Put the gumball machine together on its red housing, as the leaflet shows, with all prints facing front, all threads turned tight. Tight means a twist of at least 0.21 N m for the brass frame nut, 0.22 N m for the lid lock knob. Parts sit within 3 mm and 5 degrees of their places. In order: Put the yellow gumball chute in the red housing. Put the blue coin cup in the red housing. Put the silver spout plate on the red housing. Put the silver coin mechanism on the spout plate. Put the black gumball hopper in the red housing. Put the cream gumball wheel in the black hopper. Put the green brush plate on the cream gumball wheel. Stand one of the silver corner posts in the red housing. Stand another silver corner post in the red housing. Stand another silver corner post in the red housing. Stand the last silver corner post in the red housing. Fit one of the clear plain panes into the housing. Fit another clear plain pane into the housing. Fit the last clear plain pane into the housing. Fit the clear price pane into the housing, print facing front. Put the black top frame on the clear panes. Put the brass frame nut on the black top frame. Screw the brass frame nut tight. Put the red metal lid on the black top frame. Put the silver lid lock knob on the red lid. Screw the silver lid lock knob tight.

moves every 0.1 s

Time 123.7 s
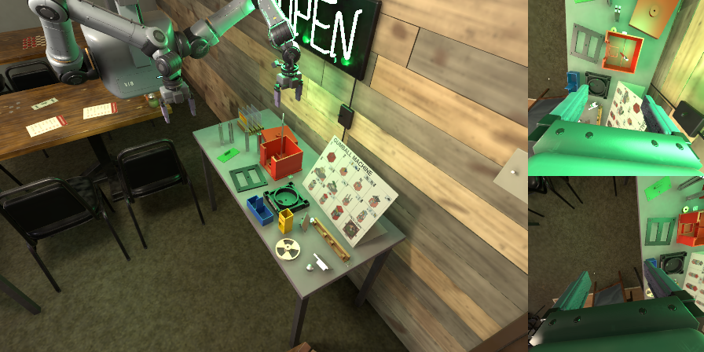C544 R417664508500600500587500549094e350555491 L524670546500600500587500549094e494580611

hold
hold
R501499499500502499500
R503498498501505499500
R505497498502508498500
R507495496503511497500
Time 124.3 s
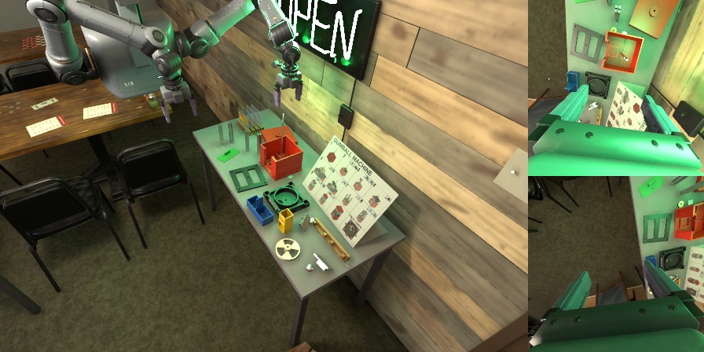C544 R419663507503600502591497541094e349556490 L524670546500600500587500549094e494580611

R508494494504514496500
R509494493504517496500
R510492491505521496500
R512491488506524496500
R512491485508527495500
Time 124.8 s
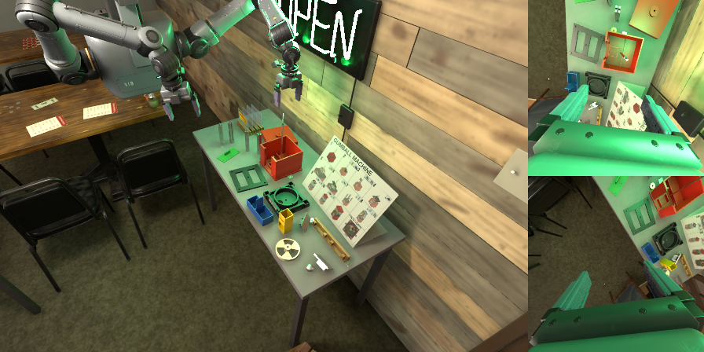C544 R424659502511599508599488508094e345559482 L524670546500600500587500549094e494580611

R512491482509529495500
R511490478510532496500
R511491474512535497500
R509492470513538497500
R507493466514540498500
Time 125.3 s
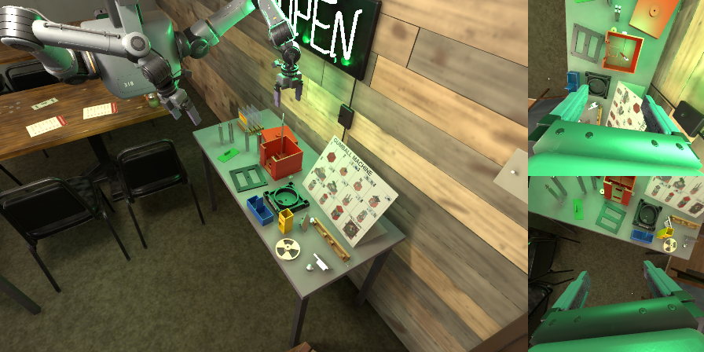C544 R430653487528594517577488437094e336568468 L524670546500600500587500549094e494580612

R504495462516542498500
R501499458518543499500
R497501454519545500500
R493505451520546502500
R489509448521547502500
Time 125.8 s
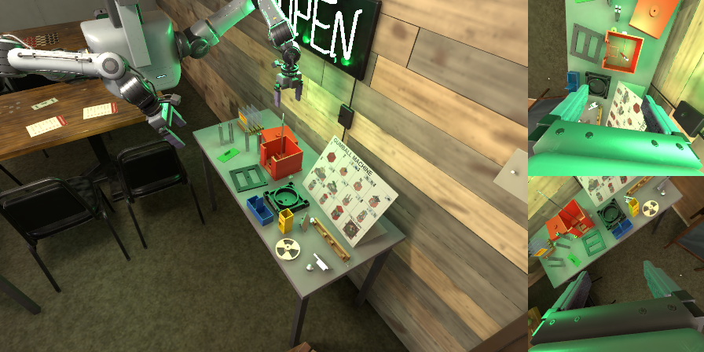C544 R428654462544588518502519402094e323582456 L524670546500600500587500549094e494580612

R483512447522548503500
R477516445523549503500
R472521444524549504500
R466524444524550504500
R460526444523550504500
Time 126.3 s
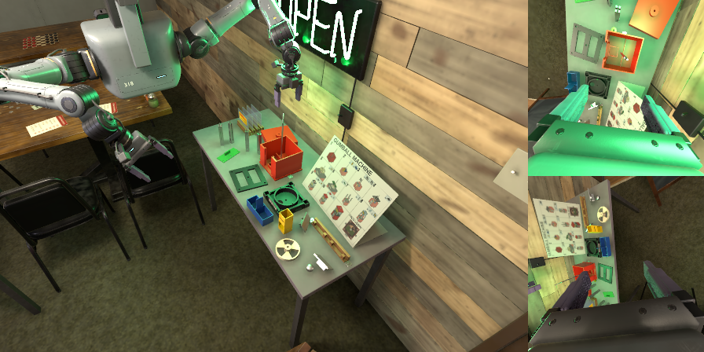C544 R412665431553584511426552458094e306599449 L524670546500600500587500549094e494580612

R453529445522550505500
R448531448522549505500
R443533451521549505500
R439534456520548505500
R436533462518546504500
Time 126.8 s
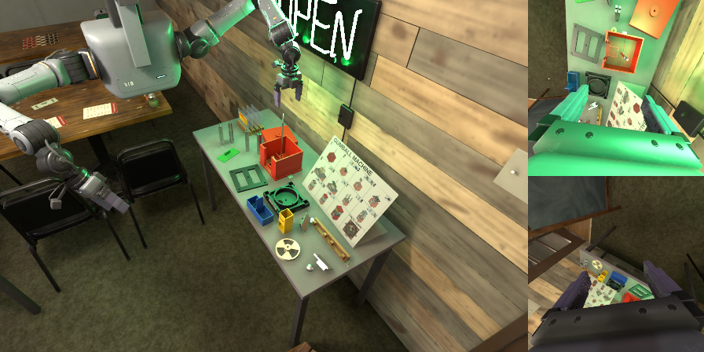C544 R385681407550587498424545547094e289613451 L524670546500600500587500549094e494580612

R434533468517545504500
R433532473516543505500
R434530478515540504500
R436528484513538504500
R438526489511536504500
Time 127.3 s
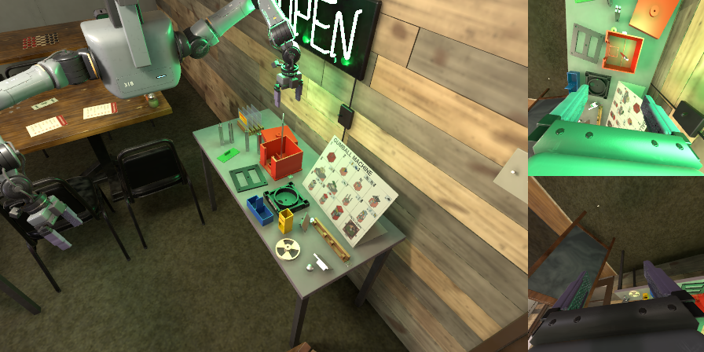C544 R344699393536593489490516598094e275622457 L524670546500600500587500549094e494580612

R442523493510533504500
R446520496509529503500
R452517498507526503500
R458514500506522503500
R464511501505519503500
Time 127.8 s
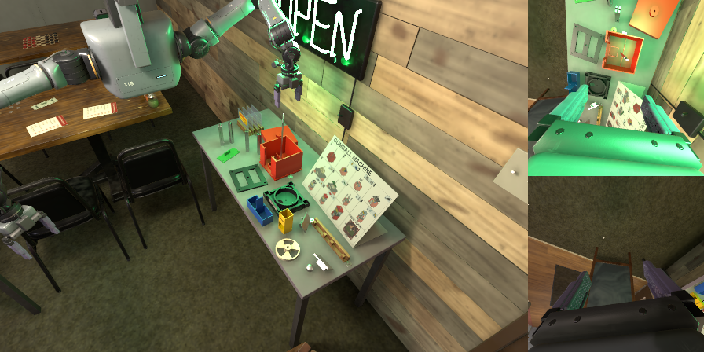C544 R317709391525596487540502592094e266625463 L524670546500600500587500549094e494580612

R470509501503515502500
R478507501502511502500
R486504501502508501500
R493502501
R497501501500501501500
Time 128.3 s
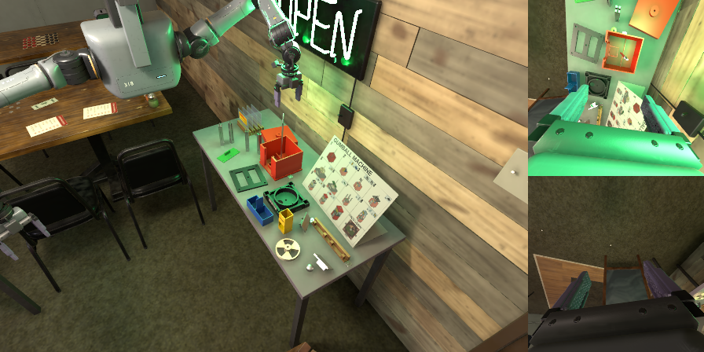C544 R308712392521597487554500584094e262626465 L524670546500600500587500549094e494580611

hold
R501500500500500500500
hold
B500500501
B500500507
B499499517
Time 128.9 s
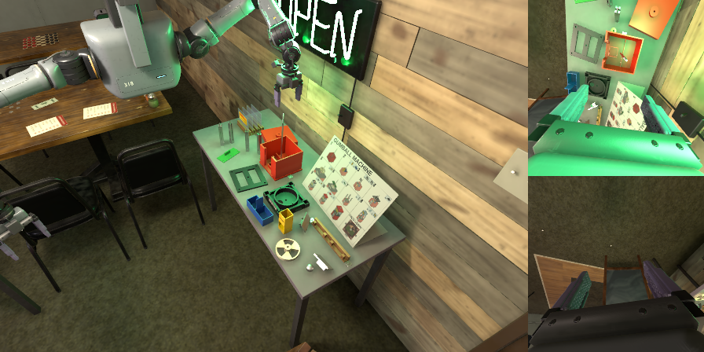C544 R309712392520597487553500585094e263626464 L524670547500600500587500550094e494580612

B499498528
R500500500 B499498537
B499498546
B498497555
B498496563
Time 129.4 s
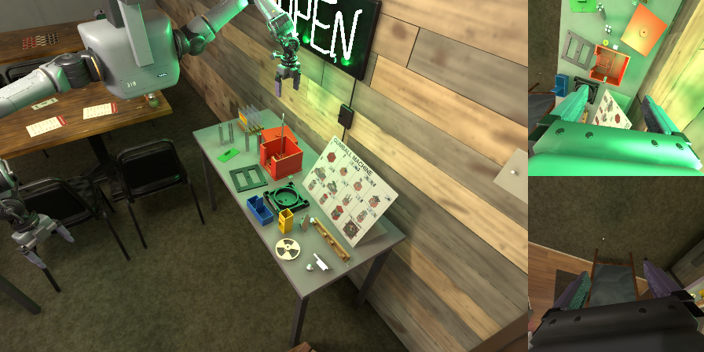C544 R332712386522597490542500591094e279626450 L525670568500600500579500561094e485580632

B498496568
B497496572
B497496576
B498496577
B498496578
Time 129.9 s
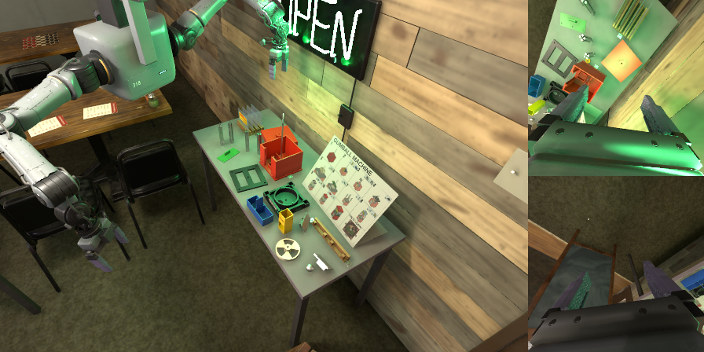C544 R386712384524597497512500599094e314626430 L515670617500600500557500582094e460580663

B498496577
B497496574
B497496570
B498497564
B499497558
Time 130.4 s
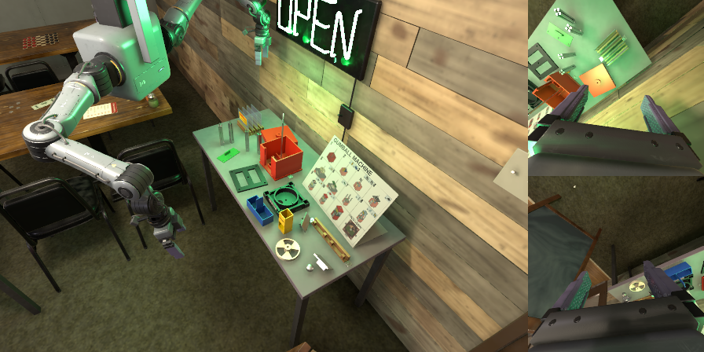C544 R430712396524597503487500599094e352626421 L496670653500600500534500594094e428580685

B499497550
B498498542
B498499532
B499499522
B500499511
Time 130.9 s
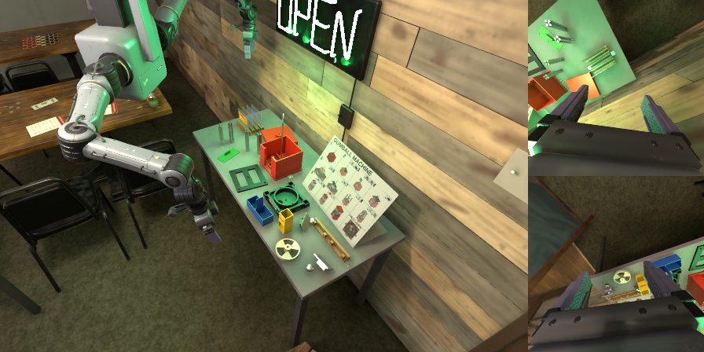C544 R457712409523597507470500595094e372626421 L478670674500600500518500598094e409580693

B504502508
B514509518
B526518535
B536526549
B541529555
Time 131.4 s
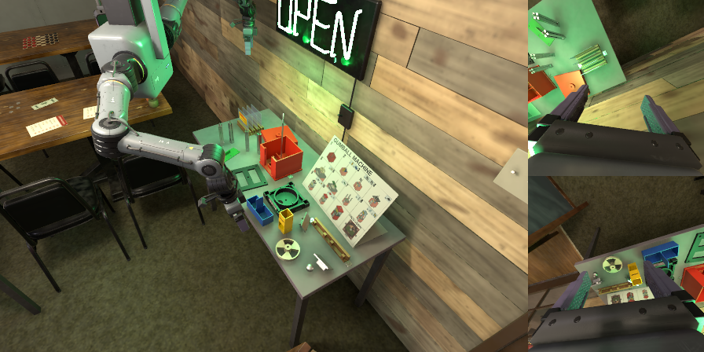C544 R478712421523597509462500593094e398626428 L478670687500600500510500599094e407580703

B539528552
B532522542
B519513525
hold
hold
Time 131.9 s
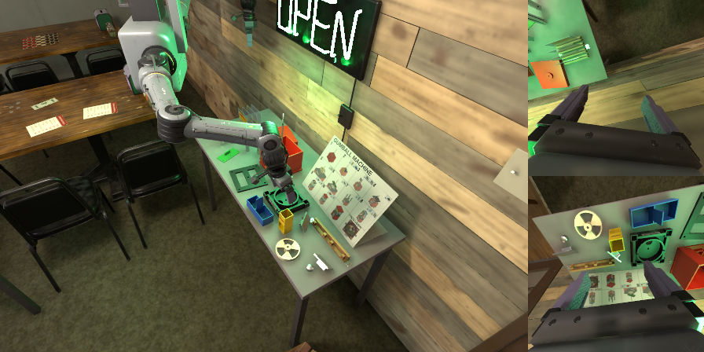C544 R518712451521597512449500586094e431626443 L477669713500600500495500600094e405580716

hold
hold
hold
hold
hold
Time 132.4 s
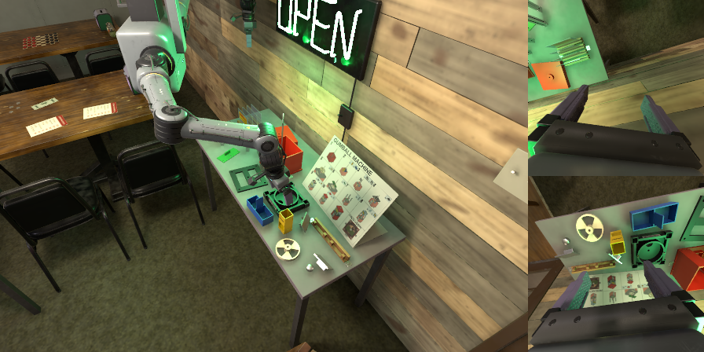C544 R516712450521597512449500586094e430626442 L476670712500600500495500600094e404580715

hold
hold
R500503500e500503500 L500503500e500503500
R500509500e500509500 L500509500e500509500
R500516500e500516500 L500516500e500516500
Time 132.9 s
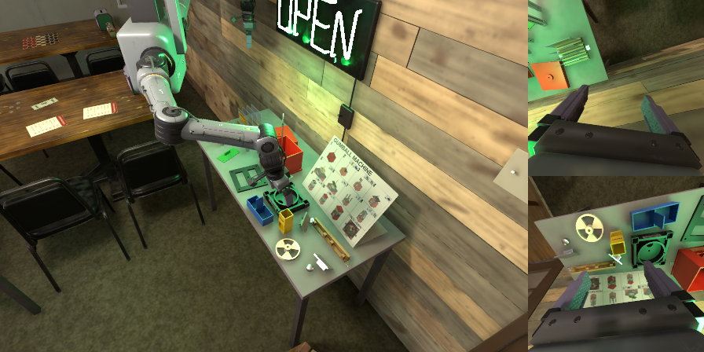C544 R516714450521597512449500586094e430628442 L476672712500600500495500600094e405582715

R500522500e500521500 L500522500e500521501
R500526500e501522500 L500526500e501523501
R500524500e500521500 L500524500e500522501
R500520500e500520500 L500520500e500520500
R500518500e500519500 L500518500e500519500
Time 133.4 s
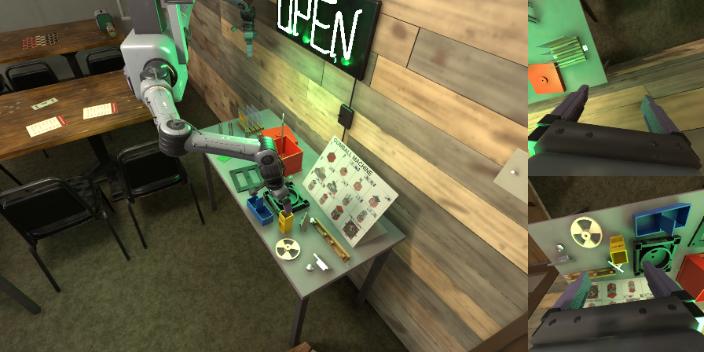C544 R516727450521597512449500586094e431639442 L476685712500600500495500600094e405594716

R500518500e500519500 L500518500e500519500
R500519500e500519500 L500519500e500519500
R500519500e500519500 L500519500e500519500
R500518500e500519500 L500518500e500519500
R500517500e500519500 L500517500e500518499
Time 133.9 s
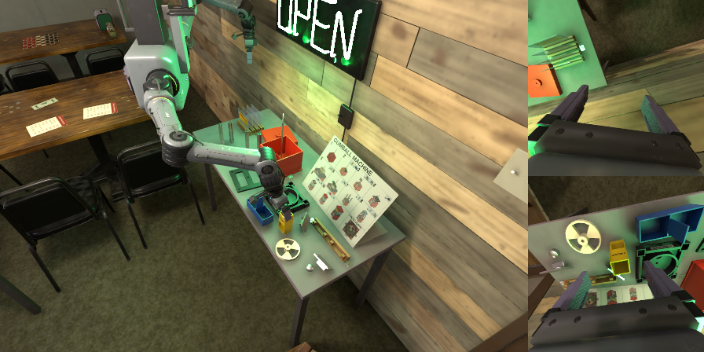C544 R516737450521597512449500586094e431650442 L476695712500600500495500600094e405604716

R500512500e499517499 L500512500e499516498
R500505500 L500505500
hold
hold
hold
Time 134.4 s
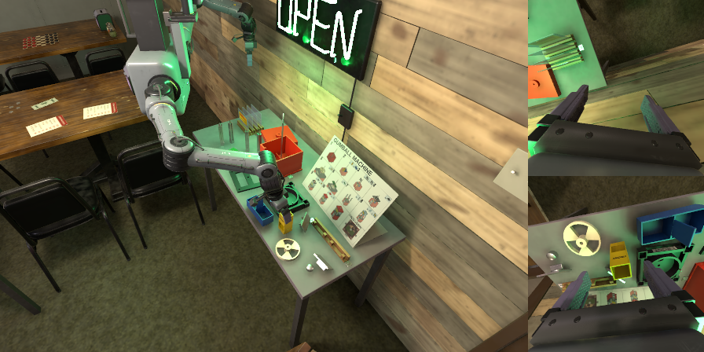C544 R516740450521597512449500586094e430654442 L476698712500600500495500600094e404608715

hold
R502501504500499500484
R505501508500498500468
R506501510
R505501509500499500500
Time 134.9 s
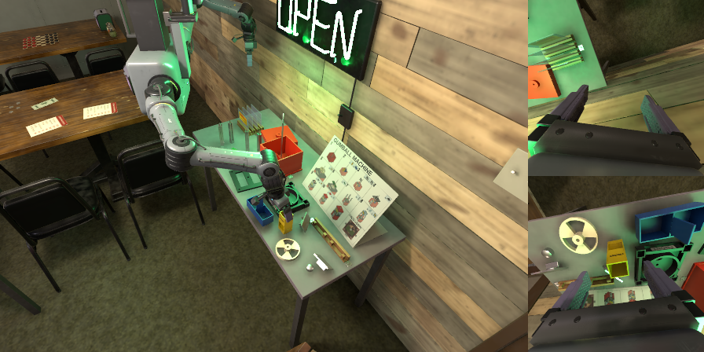C544 R518740452521597513448500585094e432654443 L476698712500600500495500600094e404608715

R503501505
R501500501
hold
hold
hold
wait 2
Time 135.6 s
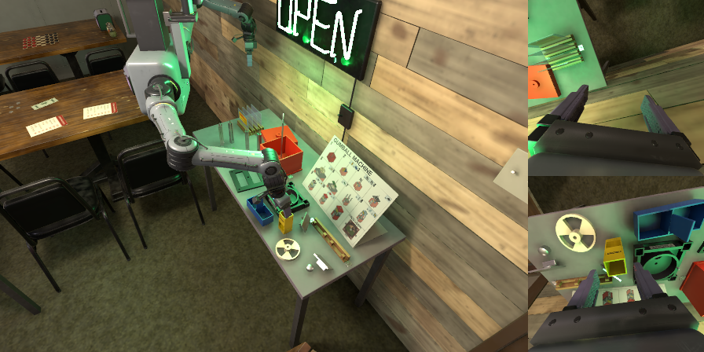C544 R519740454521597513447500585062e433654443 L476698712500600500495500600094e404608715

R504513501
R508526503
R508530505
R507527504500500500500
R504516502
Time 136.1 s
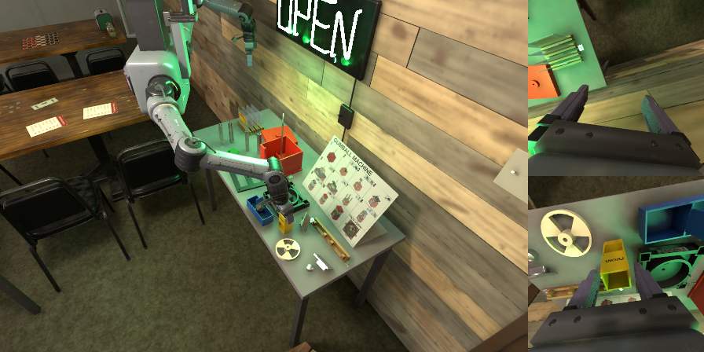C544 R522753456520597513447500585062e438659446 L476698712500600500495500600094e404608715

R501505501
hold
R500500499500500500460
R500500500500500500460
R500500500500500500460
hold
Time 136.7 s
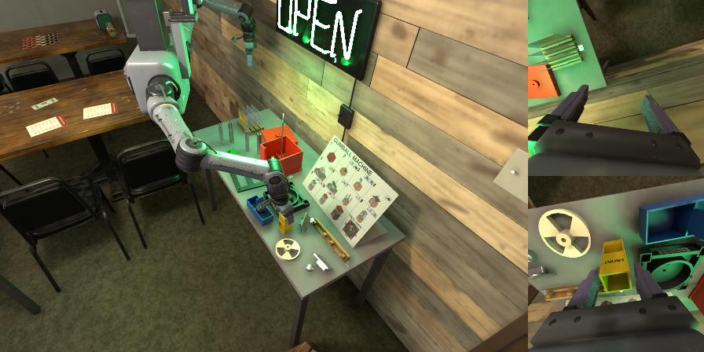C544 R522753456520597513447500585062e439659447 L476698712500600500495500600094e404608715

hold
R500500500500500500460
R500501501500500500490
R500500501500500500490
R500500501500500500490
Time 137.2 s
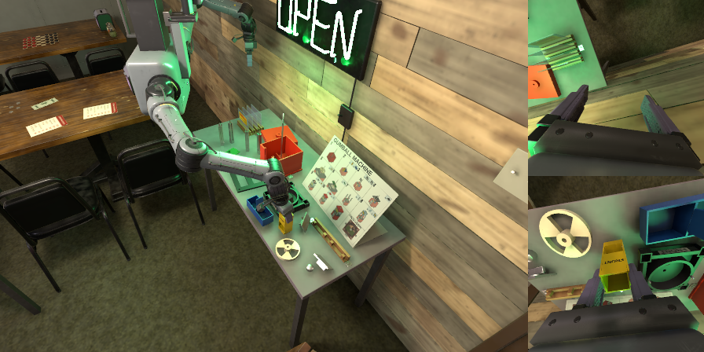C544 R522753456520597513447500585043e439659447 L476698712500600500495500600094e404608715

R500500500
hold
hold
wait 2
R500489501
R500476504
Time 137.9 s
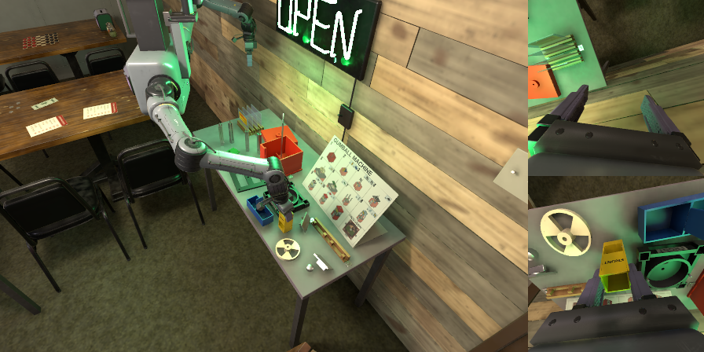C544 R522750456521597513447500585043e438659446 L476698712500600500495500600094e404608715

R500466517
R499462532
R499463544
R498466551501501500500e507488503 Le499500500
R497470555
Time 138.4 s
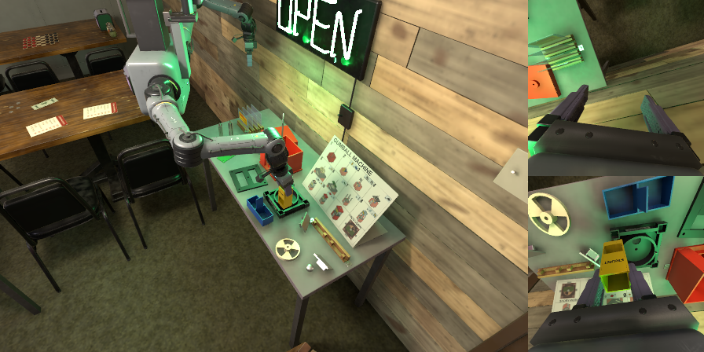C544 R522731477521597512448500585043e438653446 L476698712500600500495500600094e404608715

R495474556
R492477557500501501500
R490479558e519488513 Le500500500
R491481559500501500500e521482515
R491484559e524474521
